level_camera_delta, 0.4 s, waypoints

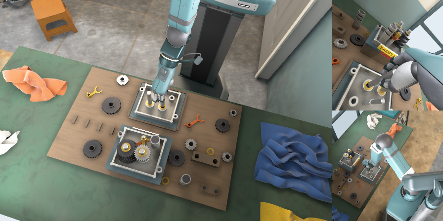R 8 711 372, 0 100 0, -51 0 -86, 8, tips 15 35 124, 23 58 125, 6 59 125. Base. Camera 858, 3 92 40, 100 -3 0

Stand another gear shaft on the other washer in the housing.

R499516500500500500492t502514496i498492497m499494498 B500500500
